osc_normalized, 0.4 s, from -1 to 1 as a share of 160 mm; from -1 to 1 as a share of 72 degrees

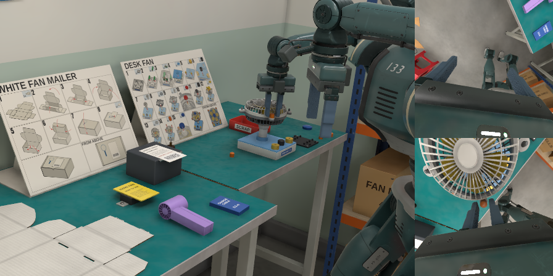R 295 -440 153, 0 -1 -100, -99 -11 1, 23. L 329 256 345, 0 0 -100, 0 -100 0, 110. Base. Camera 621 1357 679, -7 -94 -33, -100 4 8

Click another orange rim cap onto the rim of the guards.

[0.045, 0.014, 0.181, 0.001, -0.002, -0.015, 0.49, 0.000, 0.000, 0.000, 0.000, 0.000, 0.000, -1.00, 0.000, 0.000, 0.000]
